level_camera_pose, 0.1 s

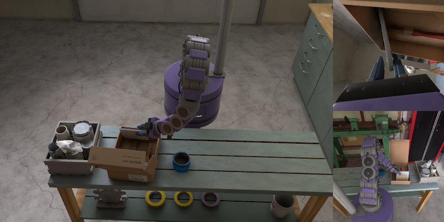R -135 1164 1033, -75 57 33, -12 37 -92, 27. Base. Camera 1288, 0 70 71, 100 0 0
R466791508425557533488537408027 B500500500

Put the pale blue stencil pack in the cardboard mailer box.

R466791508425557533488537408046
